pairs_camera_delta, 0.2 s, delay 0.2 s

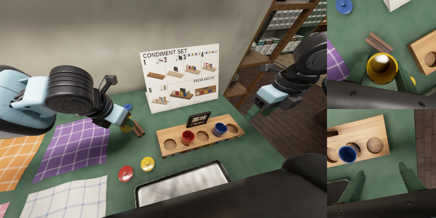R 333 21 387, 1 66 75, 96 -22 17, 66. L -142 44 401, 16 38 91, 90 33 -30, 49. Base. Head -12 48. Camera 462, 0 -67 -74

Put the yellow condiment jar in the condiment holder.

R: position x=+0 y=+0 z=+0 | L: position x=+87 y=+17 z=-20 rotation rx=+0.0 ry=+6.8 rz=+7.7 grip=-4 | base forward=+0 left=+0 turn_left=+0.0
